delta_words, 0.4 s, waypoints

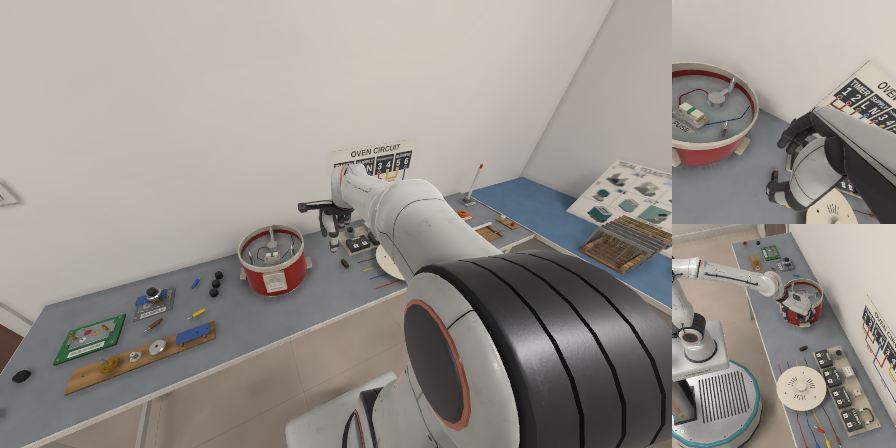R -18 503 569, 0 100 -5, -23 5 97, 63, tips 21 24 176, 34 108 178, 9 108 178, -14 57 93, -30 55 85. Camera 682, 0 61 79, 100 0 0

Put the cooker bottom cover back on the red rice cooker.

R right 138 down 33 away 25 ccw 1 tipright 1 open 1t500500500i500500500m500500500r500500500l501500499
